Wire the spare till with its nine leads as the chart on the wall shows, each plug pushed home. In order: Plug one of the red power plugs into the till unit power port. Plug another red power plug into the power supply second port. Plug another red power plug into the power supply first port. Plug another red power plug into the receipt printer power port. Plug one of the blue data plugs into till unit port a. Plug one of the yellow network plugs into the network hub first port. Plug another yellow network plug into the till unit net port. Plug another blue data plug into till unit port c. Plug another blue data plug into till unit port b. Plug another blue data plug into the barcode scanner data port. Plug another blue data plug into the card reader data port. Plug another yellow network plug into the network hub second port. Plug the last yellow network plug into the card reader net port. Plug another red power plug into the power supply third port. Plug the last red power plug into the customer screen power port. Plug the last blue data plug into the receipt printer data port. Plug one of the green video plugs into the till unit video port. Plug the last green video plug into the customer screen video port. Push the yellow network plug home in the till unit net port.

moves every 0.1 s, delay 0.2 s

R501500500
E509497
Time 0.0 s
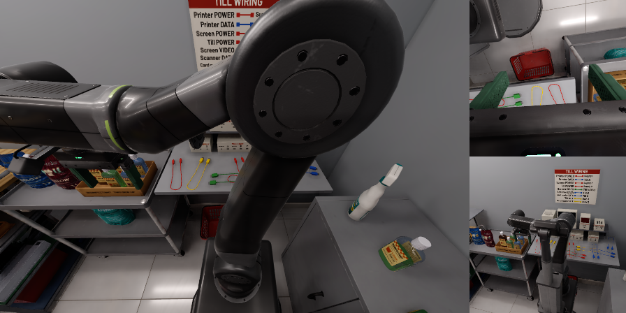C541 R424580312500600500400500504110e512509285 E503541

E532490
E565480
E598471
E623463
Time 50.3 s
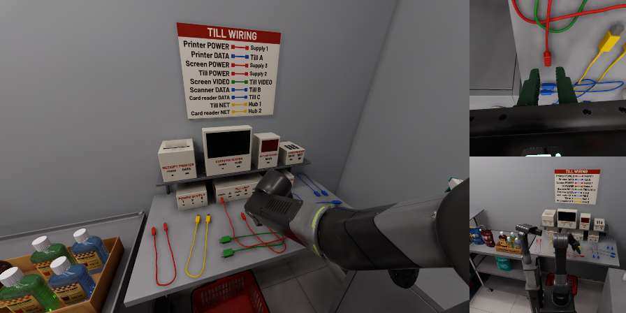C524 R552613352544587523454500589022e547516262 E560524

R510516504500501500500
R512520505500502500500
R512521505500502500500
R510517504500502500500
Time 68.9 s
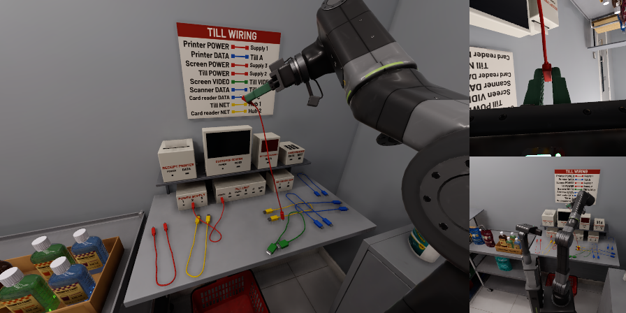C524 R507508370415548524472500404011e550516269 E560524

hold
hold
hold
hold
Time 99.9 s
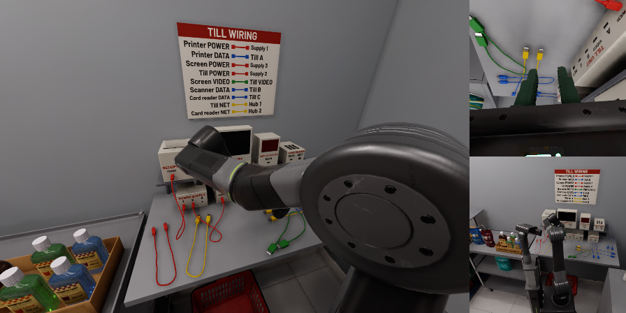C524 R509587368544586524452500588027e531519278 E560524

R542512498500529500500
R542512498500528500500
R543511498500528500500
R543511499500528500500
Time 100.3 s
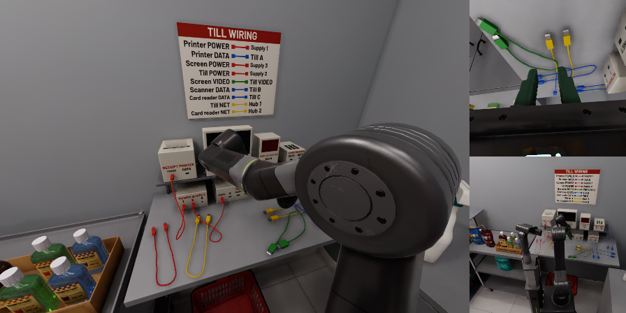C524 R528592368550587503494500600027e533521284 E560524

R544512499500528500500
R545512499500528499500
R546512499500529499500
R548512499500529500500
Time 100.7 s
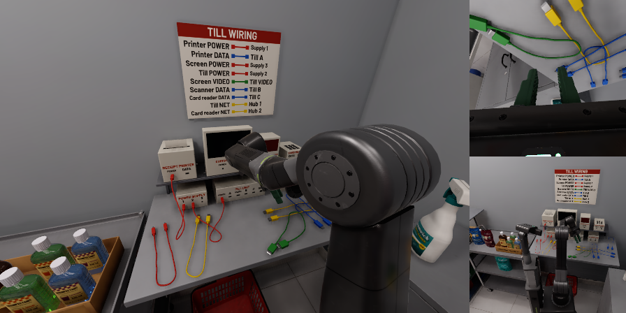C524 R547598368546587481537500593027e536523292 E560524

R550513499500528500500
R552514499500527500500
R553515500500525500500
R551514500500523500500
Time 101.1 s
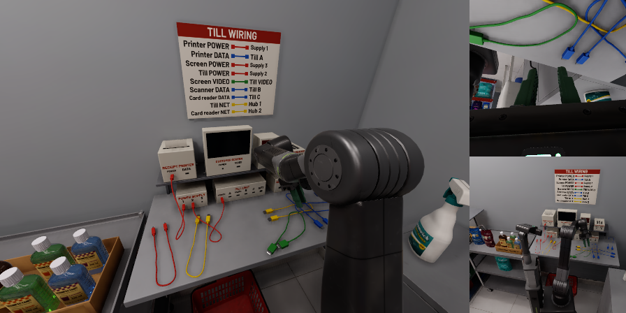C524 R569604368534587463573500568027e544526302 E560524

R546513499500519499500
R536510499500514499500
R525507499500509500500
R512504499
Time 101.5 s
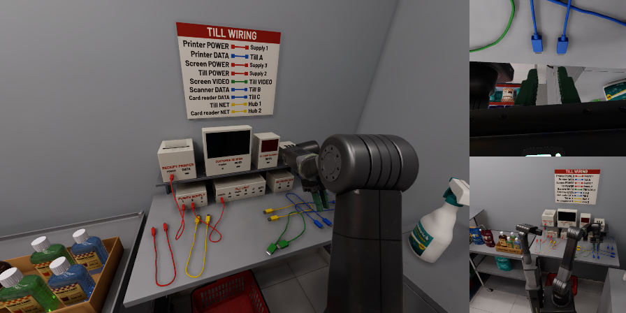C524 R588610368521586454590501543027e554530310 E560524

R503501499
R500499499501500499500
hold
hold
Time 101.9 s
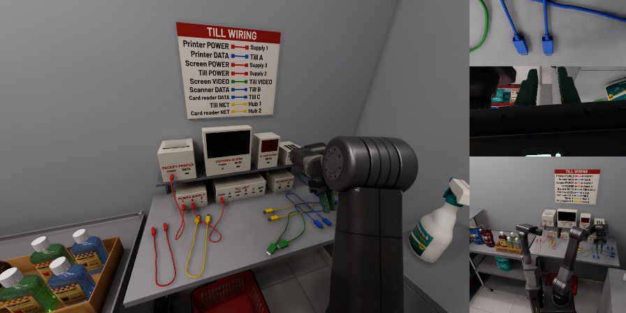C524 R592611368520586454592500540027e556531311 E560524

hold
hold
R498499498
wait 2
R499499499
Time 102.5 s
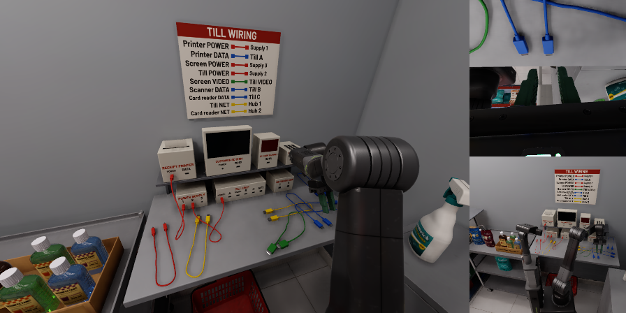C524 R591611368520587454592500540027e555531311 E560524

hold
hold
R501509499
R502519499
R502524498
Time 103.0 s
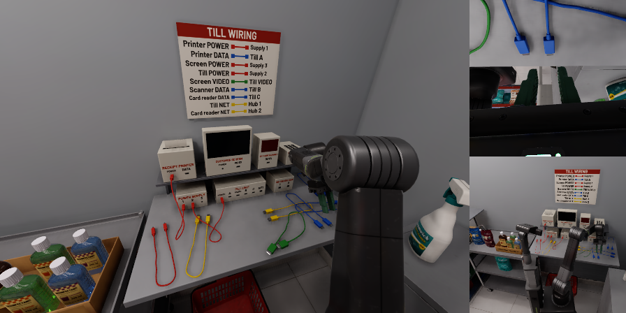C524 R591611368520587454592500540027e555531311 E560524

R502523498500501500500
R502519499
R501514499
R500507498
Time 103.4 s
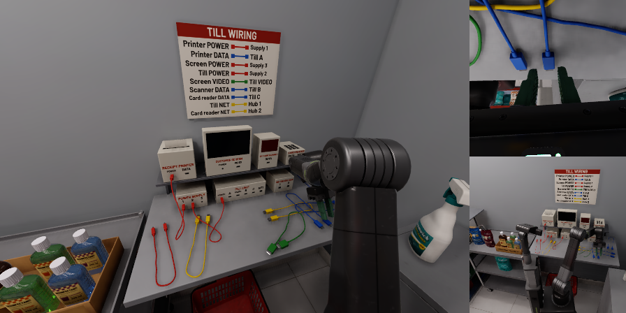C524 R592621368520586454592500539027e556533314 E560524

hold
hold
hold
R500500499500500500473
